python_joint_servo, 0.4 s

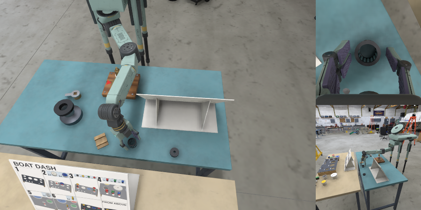R joints -37 98 97 46 95 84 114, 931 234 34, 16 25 -96, 84 -54 0, 66. Torso joints 615. Base. Camera 1204 422 858, -52 -8 -85, -10 99 -3
arm.servo_j([-0.654, 1.706, 1.685, 0.800, 1.665, 1.460, 1.993])
arm.gripper.move(0.066)
torso.move(0.615)
base.move(0.000, 0.000, 0.000)

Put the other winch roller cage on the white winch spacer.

arm.servo_j([-0.664, 1.706, 1.682, 0.815, 1.665, 1.453, 1.985])
arm.gripper.move(0.039)
